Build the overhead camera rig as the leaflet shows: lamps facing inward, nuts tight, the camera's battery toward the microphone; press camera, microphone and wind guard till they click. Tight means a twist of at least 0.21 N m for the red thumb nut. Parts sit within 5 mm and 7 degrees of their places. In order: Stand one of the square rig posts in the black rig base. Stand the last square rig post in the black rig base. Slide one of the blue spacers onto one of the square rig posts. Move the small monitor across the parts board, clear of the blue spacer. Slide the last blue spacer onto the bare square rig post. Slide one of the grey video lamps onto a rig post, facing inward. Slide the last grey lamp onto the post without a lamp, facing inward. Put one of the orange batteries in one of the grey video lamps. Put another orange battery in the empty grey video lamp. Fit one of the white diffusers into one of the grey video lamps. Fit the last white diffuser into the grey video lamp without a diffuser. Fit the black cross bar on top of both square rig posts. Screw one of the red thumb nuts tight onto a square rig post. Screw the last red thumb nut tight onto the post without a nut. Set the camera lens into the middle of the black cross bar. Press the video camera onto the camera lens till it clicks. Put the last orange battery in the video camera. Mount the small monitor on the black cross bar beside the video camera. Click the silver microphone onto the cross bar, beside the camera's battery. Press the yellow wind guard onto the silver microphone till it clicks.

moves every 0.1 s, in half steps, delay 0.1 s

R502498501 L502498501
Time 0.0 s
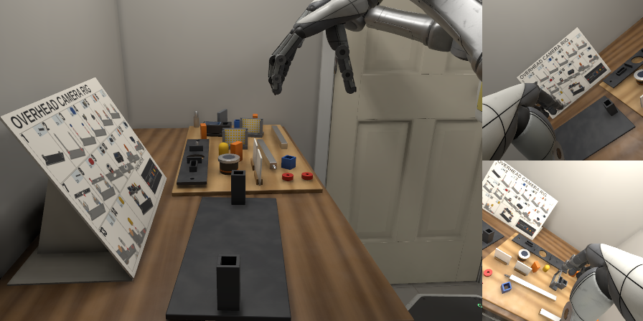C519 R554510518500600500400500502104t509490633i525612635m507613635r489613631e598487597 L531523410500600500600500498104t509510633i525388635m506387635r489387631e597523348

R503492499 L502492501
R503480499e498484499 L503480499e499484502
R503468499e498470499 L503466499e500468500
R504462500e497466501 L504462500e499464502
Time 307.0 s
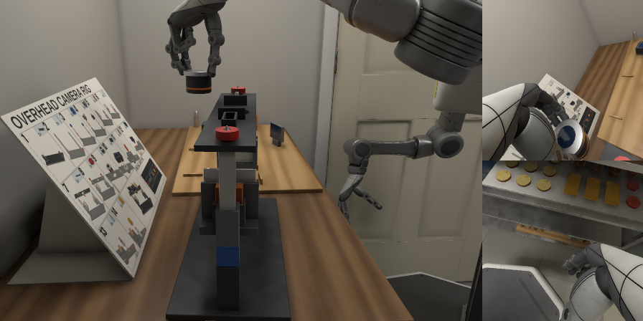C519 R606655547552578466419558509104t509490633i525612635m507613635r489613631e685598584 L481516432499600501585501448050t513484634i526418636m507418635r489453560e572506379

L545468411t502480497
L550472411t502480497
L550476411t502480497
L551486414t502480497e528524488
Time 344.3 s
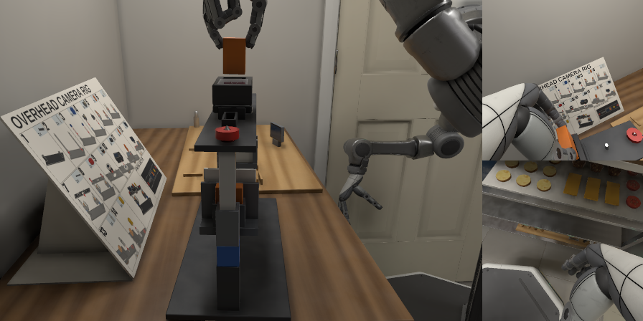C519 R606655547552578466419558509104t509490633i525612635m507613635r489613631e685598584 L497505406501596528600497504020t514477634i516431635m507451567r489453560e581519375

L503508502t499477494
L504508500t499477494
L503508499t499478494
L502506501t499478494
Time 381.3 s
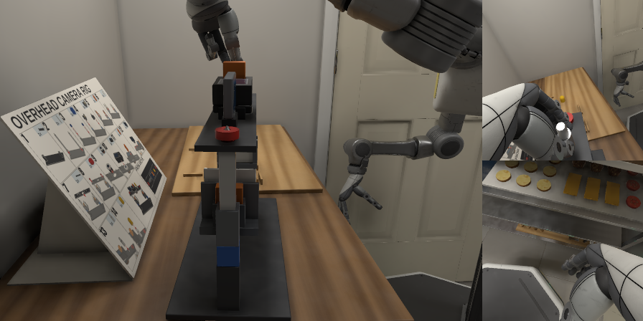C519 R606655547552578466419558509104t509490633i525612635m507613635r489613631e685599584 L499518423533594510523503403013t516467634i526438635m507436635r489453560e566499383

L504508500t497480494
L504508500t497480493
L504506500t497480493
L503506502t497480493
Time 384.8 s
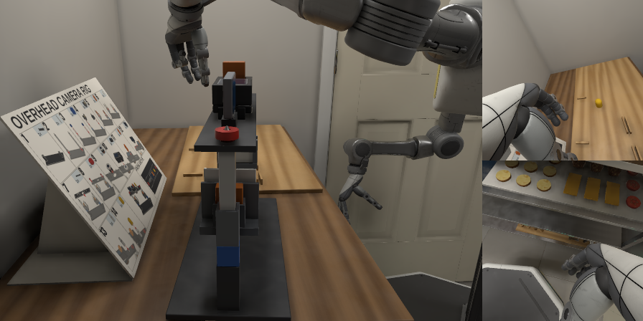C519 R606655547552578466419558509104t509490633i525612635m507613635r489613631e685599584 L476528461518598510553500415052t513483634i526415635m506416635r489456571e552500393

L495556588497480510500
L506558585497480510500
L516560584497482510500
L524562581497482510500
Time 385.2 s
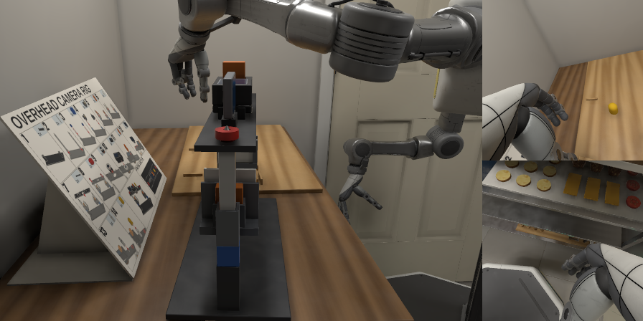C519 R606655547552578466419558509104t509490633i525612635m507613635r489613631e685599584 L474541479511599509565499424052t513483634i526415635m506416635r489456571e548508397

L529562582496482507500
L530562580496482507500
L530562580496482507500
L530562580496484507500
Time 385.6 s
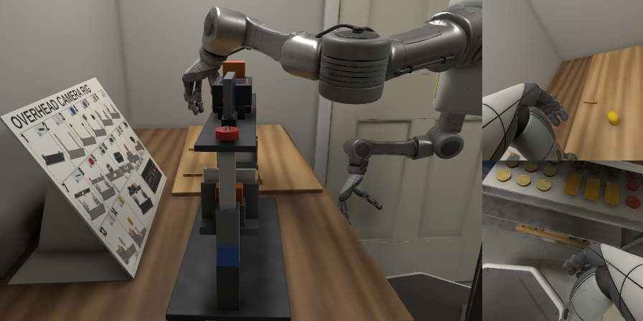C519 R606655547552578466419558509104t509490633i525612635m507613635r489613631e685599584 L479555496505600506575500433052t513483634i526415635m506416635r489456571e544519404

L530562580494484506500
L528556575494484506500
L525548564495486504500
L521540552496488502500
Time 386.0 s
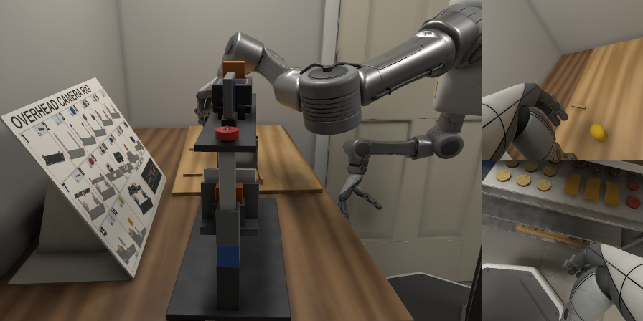C519 R606655548552578466419558509104t509490633i525612635m507613635r489613631e685599584 L484568512501600502582500443052t513483634i526415635m506416635r489456571e539534417

L516532540496492502500
L512520528498494503500
L508506514
hold
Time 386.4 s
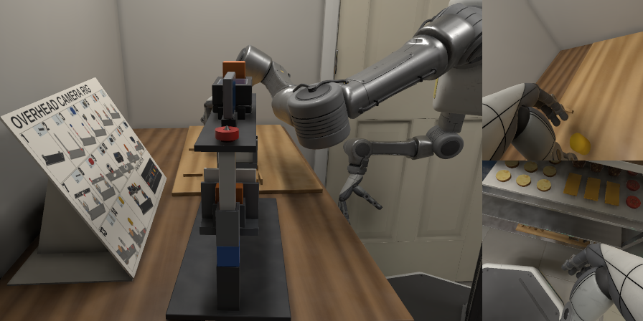C519 R606655548552578466419558509104t509490633i525612635m507613635r489613631e685599584 L487574519500600500586500448052t513483634i526415635m506416635r489456571e538540424

hold
hold
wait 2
L500498500
hold
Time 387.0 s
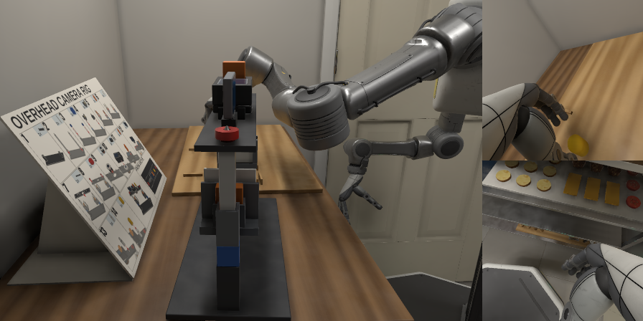C519 R606655547552578466419558509104t509490633i525612635m507613635r489613631e685599584 L487574520500600500586500448052t513483634i526415635m506416635r489456571e538539424

hold
hold
L503514499t501496500i500503500m500503500
L503532499498500499500t501494500i500505500m500505500
L503538499i500505500
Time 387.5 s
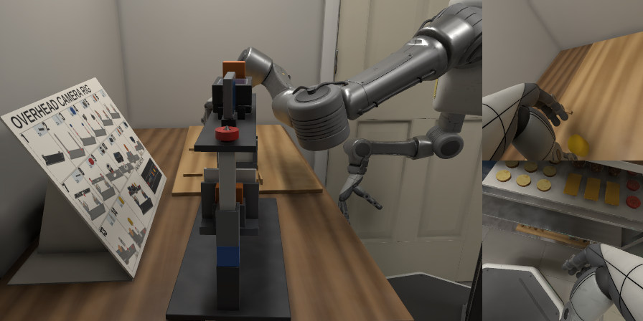C519 R606655547552578466419558509104t509490633i525612635m507613635r489613631e685599584 L487577519500600500586500448048t513482634i526417635m506417635r489456571e538541424

L504538498t501495500i500505500m500505500
L504530498t501496500i500505500m500505500
L503520499t501496500i500505500m500505500
Lt501496500i500505500m500505500
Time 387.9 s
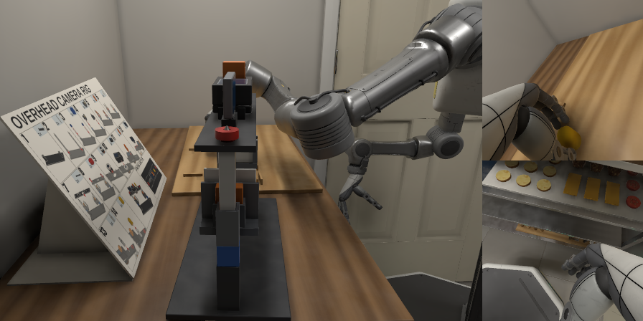C519 R606655547552578466419558509104t509490633i525612635m507613635r489613631e685599584 L487584519500600499586499448035t514475634i526424635m506424635r489456571e540545424

Lt501496500i500505500m501505500
Lt501496500i500505500m501505500
Lt501496500i500505500m500505500
Lt501496500i500505500m500505500
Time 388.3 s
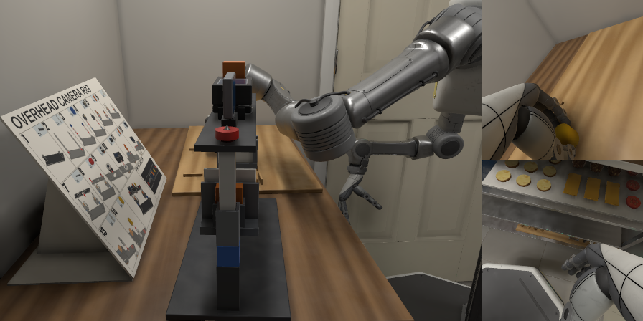C519 R606655547552578466419558509104t509490633i525612635m507613635r489613631e685599584 L487585519500600499586499448025t515471634i526430636m507430635r489456571e540545424

Lt500497499i500502499m500502499
Lt501489497i499504498m500504498r500500498
Lt502481494i499507497m499507496r500500497
Lt502479494i498509497m499509496r500500497
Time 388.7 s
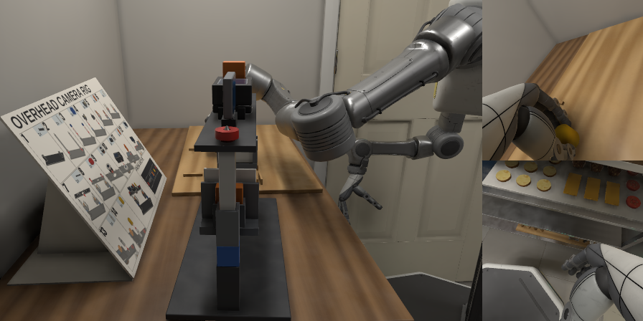C519 R606655547552578466419558509104t509490633i525612635m507613635r489613631e685599584 L487585519500600499586499448023t515470634i526431635m507431635r489456570e540545424

Lt502481494i498510497r500500497
L503496499t501481495r500500497
L503486495t501481495r500500497
L504474486t501481495r500499497
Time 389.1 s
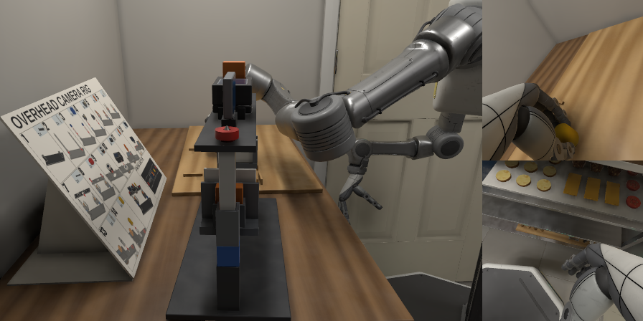C519 R606655547552578466419558509104t509490633i525612635m507613635r489613631e685599584 L487585519500600499586499448021t515469634i525431635m506431635r489456566e540544423

L506458474t501481494r500499497
L509446461t501481494r500499497
L509432445t501481494e505440447
L510422436t501481494r500499498
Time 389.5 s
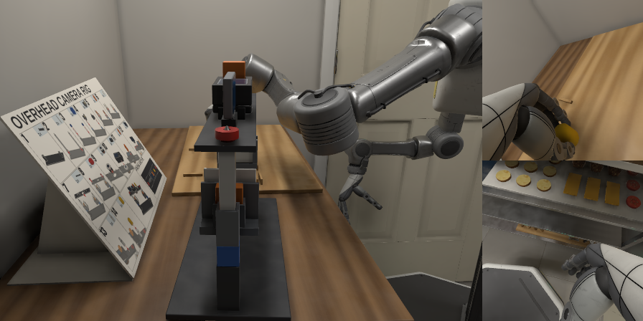C519 R606655547552578466419558509104t509490633i525612635m507613635r489613631e685599584 L488575512500600499586500448021t515469634i525431635m506431635r489455562e541535414

L510416432t501481494
L511416430t500481494r500499499
L511416430t500481494
L509416429t500481494
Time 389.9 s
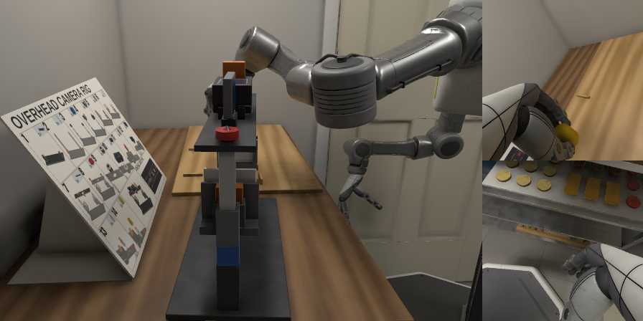C519 R606655547552578466419558509104t509490633i525612635m507613635r489613631e685599584 L489558496499600499586500448021t515469634i525431635m506431635r489454560e547518400

L509416429t500481494
L509418429t500481494
L511422430t500481494
L513426431t500481494e557426462
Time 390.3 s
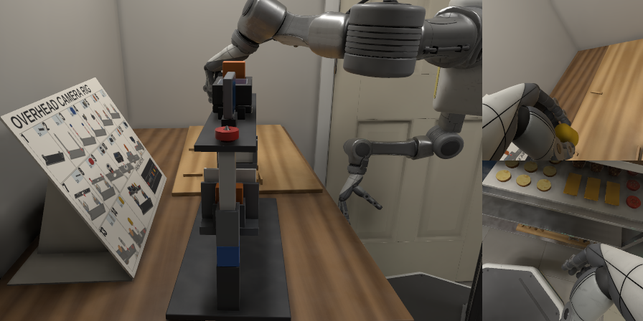C519 R606655547552578466419558509104t509490633i525612635m507613635r489613631e685599584 L491540481500600499586500448021t515469634i525431635m506431635r489454560e558494389

L512428428t500481494e543506467
L511434418499500497500t500481494
L510438411t499481494
L512440408t499481494
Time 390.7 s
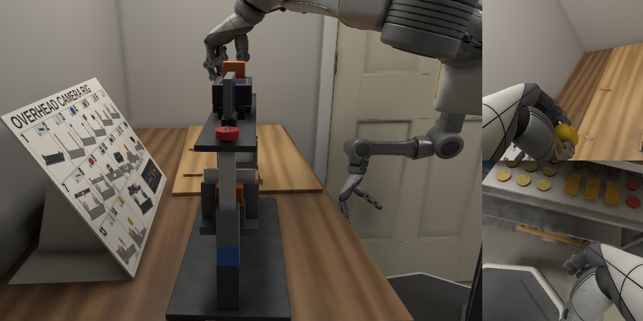C519 R606655548552578466419558509104t509490633i525612635m507613635r489613631e685599584 L493525464500600500585500448021t515469634i525431635m506431635r489454560e567502382

L513444406t499481494
L515448404t499481494
L513450406t499481494e521514487
L513452406t499481494e521504487
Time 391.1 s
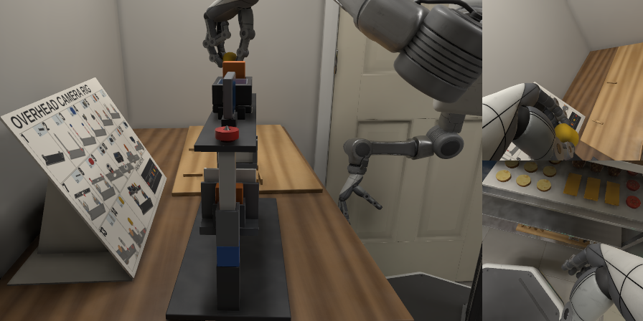C519 R606655547552578466419558509104t509490633i525612635m507613635r489613631e685599584 L496513444500600500585500448021t515469634i525431635m506431635r489454560e572510379

L512458412t499481494e514504492
L511466423t499481494e510504494
L507488444t499481494
L506510466t498481494
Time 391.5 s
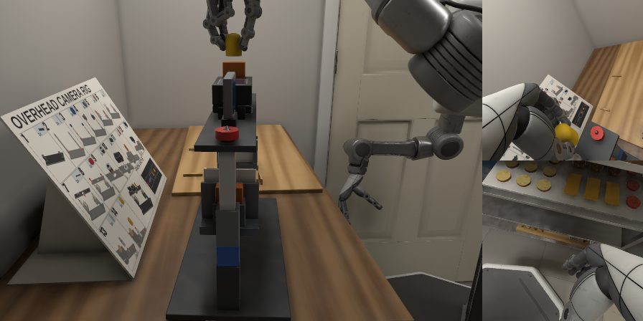C519 R606655547552578466419558509104t509490633i525612635m507613635r489613631e685599584 L498506425500600500585500448021t515469634i525431635m506431635r489454560e575512377

L505514484t498481494
Lt498481494
Lt498481494
Lt498481494
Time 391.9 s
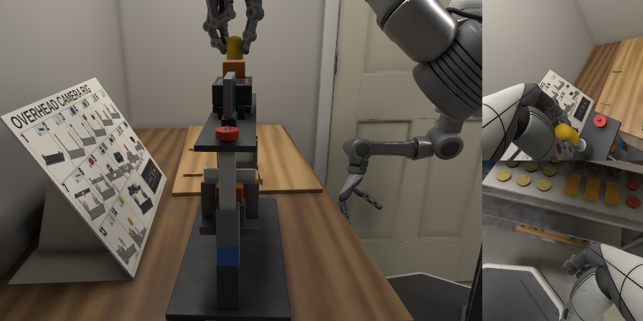C519 R606655547552578466419558509104t509490633i525612635m507613635r489613631e685599584 L498508423501600499585499448021t515469634i525431635m506431635r489454560e576514377

L503498499t498481494
L504502500t498481494
L506506501499500502500t498481494
L507508500t498481494i499510498
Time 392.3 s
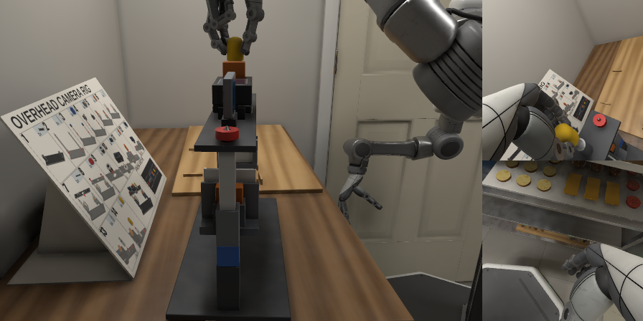C519 R606655547552578466419558509104t509490633i525612635m507613635r489613631e685599584 L498509423500600499585499448021t515469634i525431635m506431635r489454560e577514377

L507508500497500501500t497481494
L504508500t497482494m500509497
L503508502t497481494
L503508502t497481494
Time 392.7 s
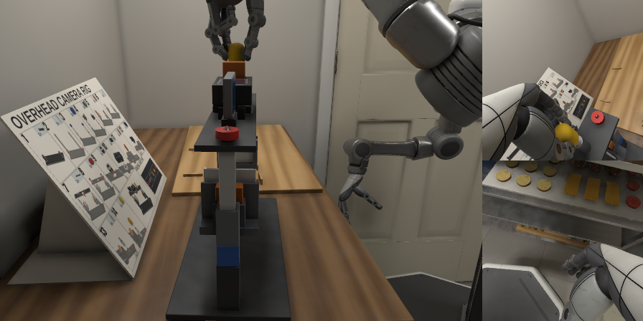C519 R606655547552578466419558509104t509490633i525612635m507613635r489613631e685599584 L499511423500600498585499448021t515469634i526432636m507431635r489454560e577516376

L503510499t497481494
L503510499t497481494
L504508500t497481494
L504508500t497481494
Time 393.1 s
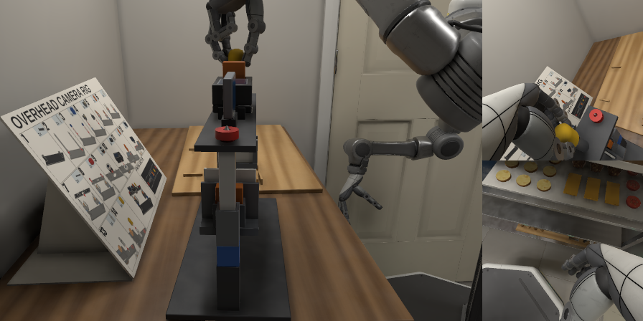C519 R606655547552578466419558509104t509490633i525612635m507613635r489613631e685599584 L499513423500600498585499448021t515469634i526431636m507431635r489454560e578518376

L502508501t497482494
L502508501t497482494
L504508500t497481494
L504508500t497481494
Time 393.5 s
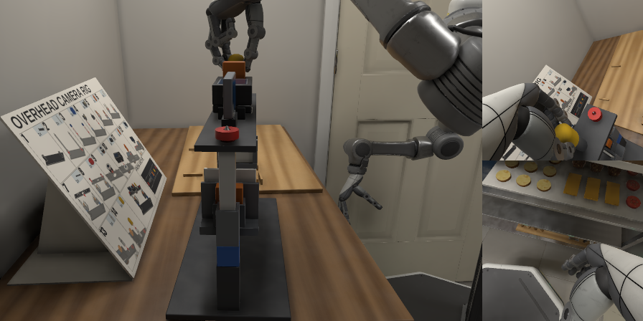C519 R606655547552578466419558509104t509490633i525612635m507613635r489613631e685599584 L499516423500600498585499448021t515469634i526432636m507431635r489454560e579519376

L504510500t497481495
L503512499t497481495
L503516499t497481494
L502498501500500500500t496481494
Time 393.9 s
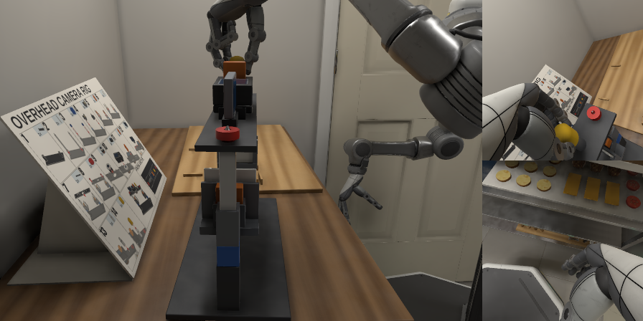C519 R606655548552578466419558509104t509490633i525612635m507613635r489613631e685599584 L499517423499600498585499448021t515469634i526432636m507432635r489454560e579520376

Lt496481494
Lt496481494
L504498500t496481494
Lt496481494
Lt496481494
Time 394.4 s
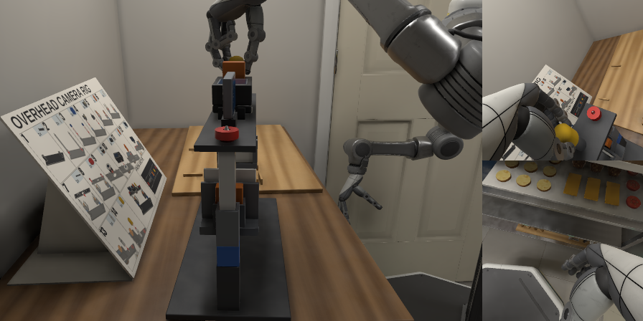C519 R606655547552578466419558509104t509490633i525612635m507613635r489613631e685600584 L499516423500600498585499448022t515470634i526431636m507431635r489454560e579520376

Lt497484495i499508497m500507497
Lt498493498i499503499m500503499
Lt500501500i500499500m500499500
L503496499
Li500499500
L504486500t500501500m500499500
L503474502t500502500i500498500m500498500
L503456502t499506500i500493500m500494500r500501502
